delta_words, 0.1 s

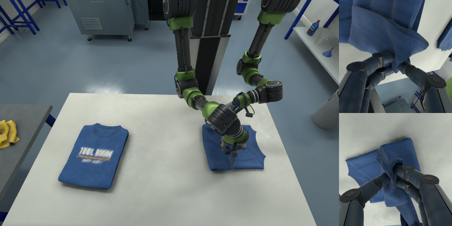R 264 673 288, 8 100 -1, -98 8 20, 2, tips 0 -15 144, 12 4 146, -12 4 147. L 275 674 483, -56 83 0, -81 -55 -20, 0, tips 0 10 144, 12 -8 145, -12 -5 146. Base. Camera 1677, 0 81 58, 100 0 0

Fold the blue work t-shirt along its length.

R left 35 up 23 near 1 tipright 5 close 2t500517493i500485492m500485492 L left 35 up 24 near 1 tipleft 1t500484492i500512495m500514494 B500500500
